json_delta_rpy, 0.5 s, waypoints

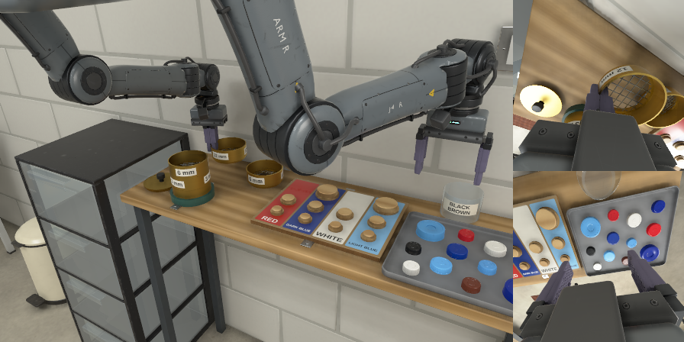R 462 -436 174, 0 0 -100, 0 -100 0, 94. L 537 207 81, 0 0 -100, 34 -94 0, 4. Base. Camera -305 -511 541, 74 50 -45, 53 -84 -6

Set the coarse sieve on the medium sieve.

{"right": {"position": {"x": -0.3, "y": 0.0, "z": 0.1}}, "left": {"position": {"x": -63.6, "y": 7.1, "z": 90.0}, "rotation": {"roll": -0.1, "pitch": 0.1, "yaw": 0.0}, "grip": 0.00}, "base": {"forward": 0.0, "left": 0.5, "turn_left": 0.0}}
